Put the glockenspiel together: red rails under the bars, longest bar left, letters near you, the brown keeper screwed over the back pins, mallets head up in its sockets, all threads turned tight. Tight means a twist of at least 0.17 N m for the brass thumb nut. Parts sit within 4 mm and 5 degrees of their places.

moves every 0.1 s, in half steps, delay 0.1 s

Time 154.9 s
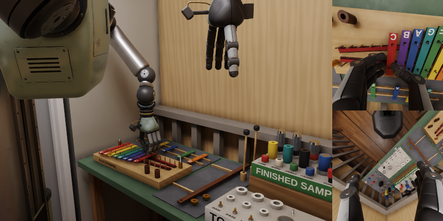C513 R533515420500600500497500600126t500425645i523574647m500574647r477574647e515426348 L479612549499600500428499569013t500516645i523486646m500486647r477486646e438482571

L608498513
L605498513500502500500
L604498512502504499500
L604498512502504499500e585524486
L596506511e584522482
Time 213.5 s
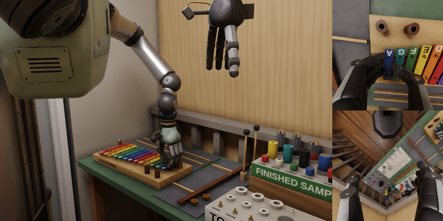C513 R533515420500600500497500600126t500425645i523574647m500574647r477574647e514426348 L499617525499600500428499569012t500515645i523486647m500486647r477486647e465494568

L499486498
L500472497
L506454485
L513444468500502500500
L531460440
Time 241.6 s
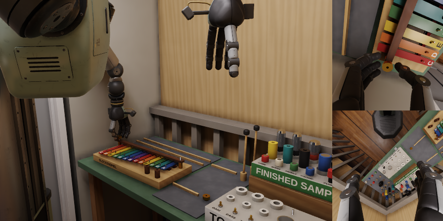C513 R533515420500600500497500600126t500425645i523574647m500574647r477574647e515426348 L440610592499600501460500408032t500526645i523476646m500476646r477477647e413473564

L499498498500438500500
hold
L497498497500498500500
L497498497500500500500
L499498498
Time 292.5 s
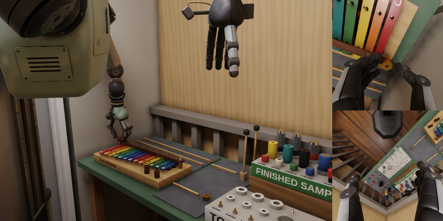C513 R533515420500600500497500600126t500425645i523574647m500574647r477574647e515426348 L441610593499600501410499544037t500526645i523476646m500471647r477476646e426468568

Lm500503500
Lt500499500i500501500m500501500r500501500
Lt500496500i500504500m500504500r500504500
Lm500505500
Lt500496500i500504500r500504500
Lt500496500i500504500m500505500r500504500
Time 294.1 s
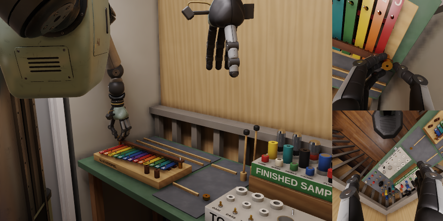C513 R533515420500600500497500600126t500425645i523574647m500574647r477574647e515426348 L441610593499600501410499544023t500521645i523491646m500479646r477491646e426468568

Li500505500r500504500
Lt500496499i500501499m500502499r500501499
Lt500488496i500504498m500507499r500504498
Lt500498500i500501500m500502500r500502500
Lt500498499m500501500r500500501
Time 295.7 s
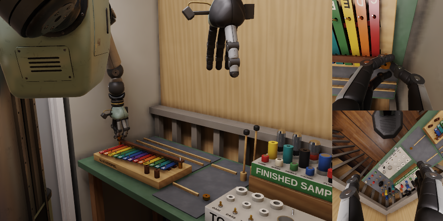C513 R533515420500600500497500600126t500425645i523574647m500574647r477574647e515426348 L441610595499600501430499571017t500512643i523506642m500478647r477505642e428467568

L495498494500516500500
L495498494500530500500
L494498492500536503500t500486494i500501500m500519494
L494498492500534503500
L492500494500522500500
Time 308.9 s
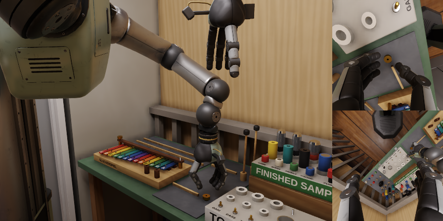C513 R533515420500600500497500600126t500425645i523574647m500574647r477574647e515426348 L530617477499600502403499474034t500527645i523475646m500475647r477476646e504517537

L497508500
hold
hold
hold
hold
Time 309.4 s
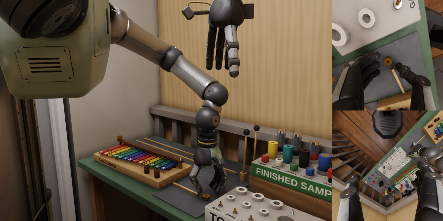C513 R533515420500600500497500600126t500425645i523574647m500574647r477574647e515426348 L530620477499600501404500474034t500527645i523475646m500475647r477476646e504518537

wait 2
L497506500
L497514503
L495524504
L495530504
L496524501
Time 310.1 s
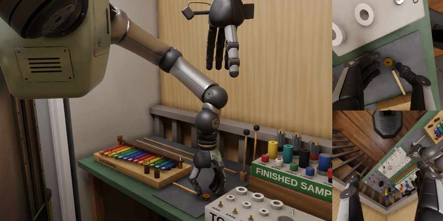C513 R533515420500600500497500600126t500425645i523574647m500574647r477574647e515426348 L530624478499600501404499474034t500527645i523475646m500475647r477476646e502520537

L497514500
L497508500
hold
hold
L499498498
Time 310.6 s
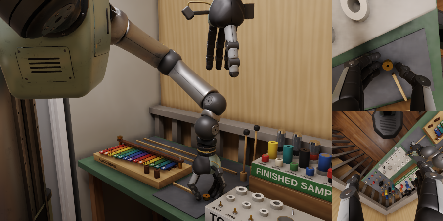C513 R533515420500600500497500600126t500425645i523574647m500574647r477574647e515426348 L529627479499600501404500474034t500527645i523475646m500475647r477476646e502521537

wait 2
Lt500497500i500503500m500503500r500503500
Lt500493500i500507500m500507500r500506500
Lt500490500i500510500m500510500r500509500
Lt500497499i500501500m500501500r500501500
Lt500490497i500505499m500505499r500505499
Lt500483493i500508497m500509497r500508497
Lt500478490i500511496m500513495r500511496
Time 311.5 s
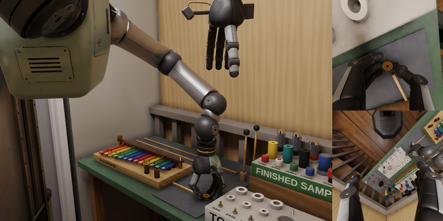C513 R533515420500600500497500600126t500425645i523574647m500574647r477574647e515426348 L529627479499600501404500474021t500520644i523482646m500481647r477482646e502521537

Lt500482492m500514495
Li500506498m500519493r500506498
Lt500488495m500523492
Lt500489496r500502500
hold
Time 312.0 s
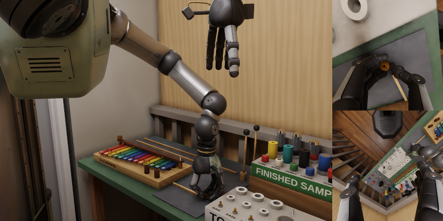C513 R533515420500600500497500600126t500425645i523574647m500574647r477574647e515426348 L530627479499600501404500474017t500512642i523494642m500477648r477494642e502521537

Lt500489496i500500501
L499492498t500490496m500522493r500500501
L499482498t500491496i500499501m500521493r500499501
L497462500t500491497m500518495
L496438498t500493498i500498501m500516495r500498501e512468508
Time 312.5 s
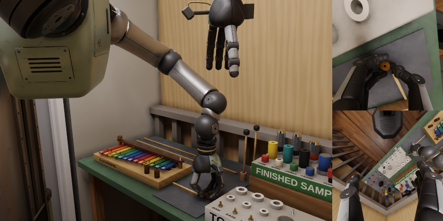C513 R533515420500600500497500600126t500425645i523574647m500574647r477574647e515426348 L530625479499600501404500474017t500513643i523494643m500478648r477493643e502520538

L492422509t500494498
L484422527501498502500t500494498i500497501m500515495r500498501
L473442549501496502500t500494498i500498501
L464468572500492500500t500495499m500514496r500498501
L456488587500492500500t500496499i500499501
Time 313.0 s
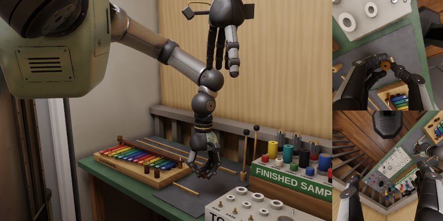C513 R533515419500600500497500600126t500425645i523574647m500574647r477574647e515426348 L527608484499600501404500472018t500514644i523491644m500479648r477492644e500511545

L454496591500492500500
L457498589500492500500t500496499i500499501m500512497r500498501
L457498586501492502500t500496499i500498501m500511497
L459496585501492502500t500497499m500510497r500498501
L462496576500492500500i500498500m500509497
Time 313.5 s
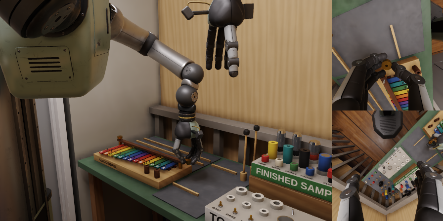C513 R533515420500600500497500600126t500425645i523574647m500574647r477574647e515426348 L515607509499600501406499465018t500517645i523490646m500480648r477489645e478503562

L470496557502494499500t500498499m500508498r500498501
L480496535i500498500m500507498
L489498517500498500500
L495498507t500495498m500508497
L497498503t500494498i500501500
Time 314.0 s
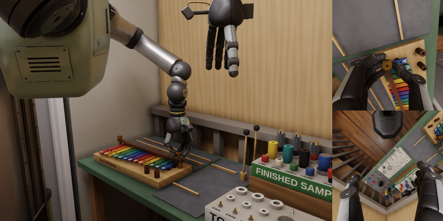C513 R533515420500600500497500600126t500425645i523574647m500574647r477574647e515426348 L508606523499600501408500460019t500518646i523487646m500481648r477487646e465496567

hold
Lt500493497m500509497r500501499
hold
hold
L499498498i500501500
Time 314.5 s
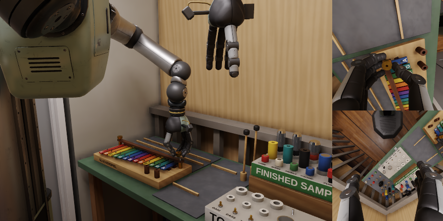C513 R533515420500600500497500600126t500425645i523574647m500574647r477574647e515426348 L508606524499600501408499460018t500517645i523488646m500481647r477488646e465496567

Lt500492498m500511497r500501500
Lt500491497i500502499
hold
L500496500t500493498m500510497
L502496506
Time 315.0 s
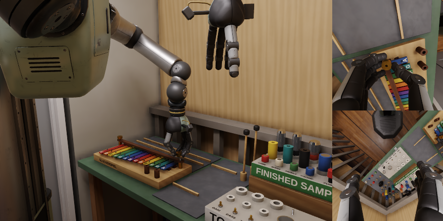C513 R533515420500600500497500600126t500425645i523574647m500574647r477574647e515426348 L508606524499600501408499460018t500516645i523489645m500480648r477489645e465496567

L505496509t500495498i500499500m500510497r500499500
L506496508
L505496506t500496498m500509497
L501498504i500499501
Lt500495498m500511496
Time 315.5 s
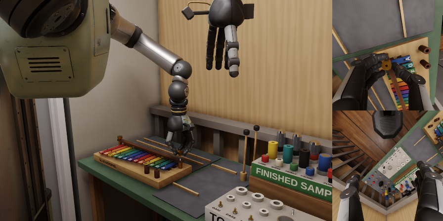C513 R533515420500600500497500600126t500425645i523574647m500574647r477574647e515426348 L510606526499600501408499460019t500517645i523489645m500480648r477489645e464495568

L499498498t500493498i500501500r500501500
Lt500492497m500511496
hold
hold
hold
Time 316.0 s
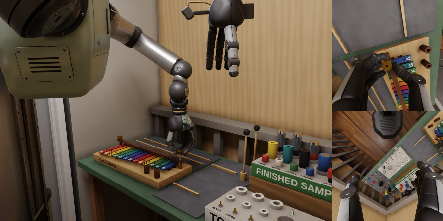C513 R533515420500600500497500600126t500425645i523574647m500574647r477574647e515426348 L510606526499600501408499460018t500517645i523489645m500481647r477489645e464495568

hold
L497500497
L497504497
L499506498
L499504498
L497504497
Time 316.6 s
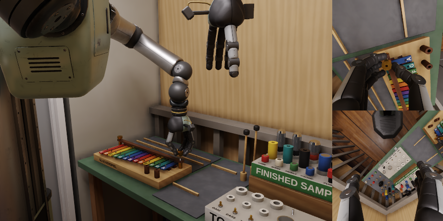C513 R533515420500600500497500600126t500425645i523574647m500574647r477574647e515426348 L510607526499600501408499460018t500517645i523489645m500481647r477489645e465496567

L497504497
L499504498
L499504498
L499504498
hold
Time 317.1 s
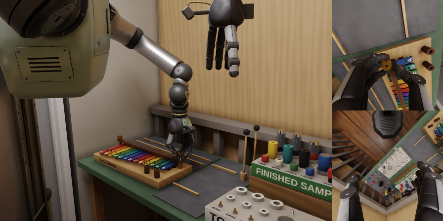C513 R533515420500600500497500600126t500425645i523574647m500574647r477574647e515426348 L510608526499600501408499460018t500517645i523489645m500481647r477489645e465497567

hold
hold
L497504497
L497506497
L497504500
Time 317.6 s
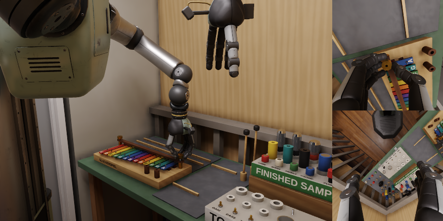C513 R533515420500600500497500600126t500425645i523574647m500574647r477574647e515426348 L510610526499600501408499460018t500517645i523489645m500481647r477489645e466497567

L499500498
hold
hold
L499498498500544500500e509496498
L499498498500588500500
L500496497500602500500
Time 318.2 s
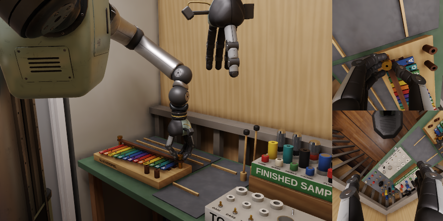C513 R533515420500600500497500600126t500425645i523574647m500574647r477574647e515426348 L510610526499600501404499472018t500517645i523489645m500481647r477489645e466497567

L499498498500604500500
L499498496500604500500
L499496496500602500500
L499498496500606500500
L497498497500604500500e509496498
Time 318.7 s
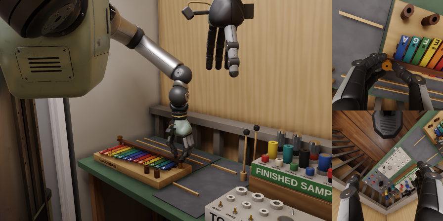C513 R533515420500600500497500600126t500425645i523574647m500574647r477574647e515426348 L510610526499600501423498564018t500518645i523489645m500481647r477489645e466497567

L496496495500602500500
L496496495500606500500t500491497m500511497
L496498495500604500500
L496498495503604500500
L496496495503604500500m500510497
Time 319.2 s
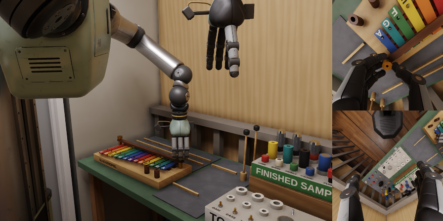C513 R533515420500600500497500600126t500425645i523574647m500574647r477574647e515426348 L510610526499600501510499599018t500518645i523489645m500482647r477489645e467496567

L495498497500602500500
L495498497500604500500e509492498
L495498497501604502500t500491497
L496498498501606502500m500509497
L496498498500604500500
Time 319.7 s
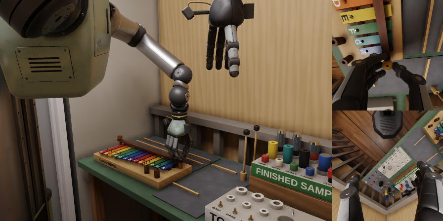C513 R533515420500600500497500600126t500425645i523574647m500574647r477574647e515426348 L510610526499600501589500546018t500518645i523489645m500482647r477489645e468495567

L496498498500602500500t500492497
L494496500500604500500
L494496500501604502500
L496498498503604500500
L496498498502602499500
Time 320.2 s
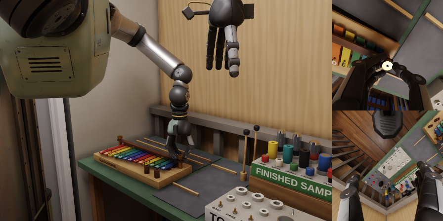C513 R533515420500600500497500600126t500425645i523574647m500574647r477574647e515426348 L510610526499600501588502452019t500519645i523489645m500482647r477489645e468495567

L496496498500606500500
L497496500500604500500e507492499
L497498500500604500500
L497496500500604500500
L497496500500596500500
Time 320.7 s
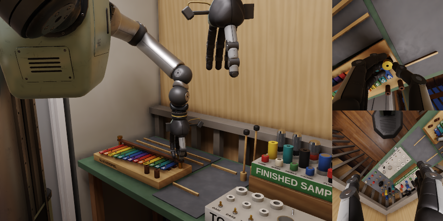C513 R533515420500600500497500600126t500425645i523574647m500574647r477574647e515426348 L510610526499600501509501400018t500518645i523489645m500482647r477489645e469494567

L497498500500562500500
hold
hold
L499496498502500499500
hold
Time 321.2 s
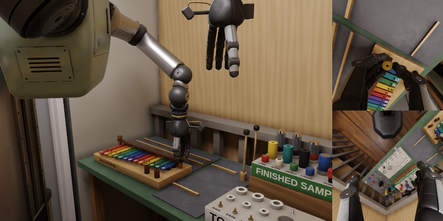C513 R533515420500600500497500600126t500425645i523574647m500574647r477574647e515426348 L510610526499600501464500407018t500518645i523489645m500482647r477489645e469493567

Lt500490497
Lt500493498m500507498
L499498498t500498499m500502499
Lt500501500m500499500
Li500499500r500499500
Lt500501500i500498500m500499500r500498500
Lt500501500m500499500
Lt500503500i500496500m500497500r500496500
Lt500507500i500491501m500494500r500491501
Lt500507499i500490501m500495499r500490501
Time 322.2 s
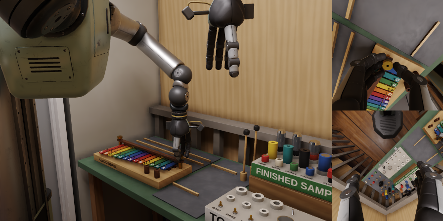C513 R533515420500600500497500600126t500425645i523574647m500574647r477574647e515426348 L510610526499600501464501407025t500522646i523486645m500479647r477486645e469493567

Lt500503499i500492501m500498499r500492501
Lr500495500
Li500497500
hold
hold
L499500498500494500500
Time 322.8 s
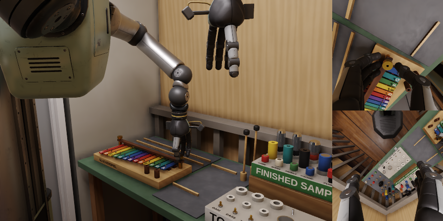C513 R533515420500600500497500600126t500425645i523574647m500574647r477574647e515426348 L510610526499600501464501407032t500526645i523476646m500476646r477476646e469493567

L499500498500456500500
L499498498500416500500
L497498497500398500500
L497498497500398500500
L499498498500398500500e504500499
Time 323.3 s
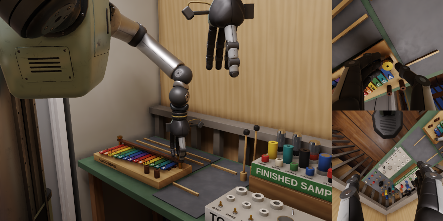C513 R533515420500600500497500600126t500425645i523574647m500574647r477574647e515426348 L510611526499600501524502403032t500526645i523476646m500476646r477476646e469494567

L499498498500396500500
L499498498500394500500
L497498500500394500500
L499498498502398499500
L497498497502396499500
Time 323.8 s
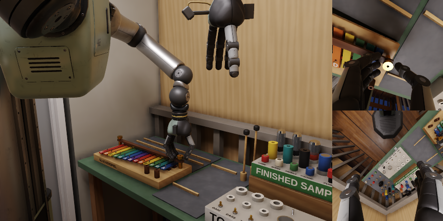C513 R533515420500600500497500600126t500425645i523574647m500574647r477574647e515426348 L510611526499600502597502476032t500526645i523476646m500476646r477476646e468495567

L497498497500396500500e503500500
L499498498500396500500
L500498497499396498500
L497498497500394500500
L496498498500394500500
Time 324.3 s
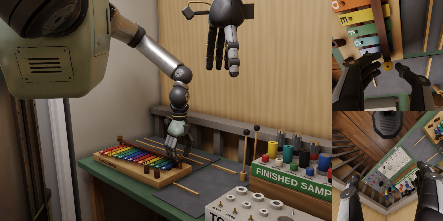C513 R533515420500600500497500600126t500425645i523574647m500574647r477574647e515426348 L510611526499600501580500560032t500526645i523476646m500476646r477476646e468495567

L499498498500398500500
L499498498500396500500e506500498
L497498497500398500500
L499498498500394500500
L496498498500394500500
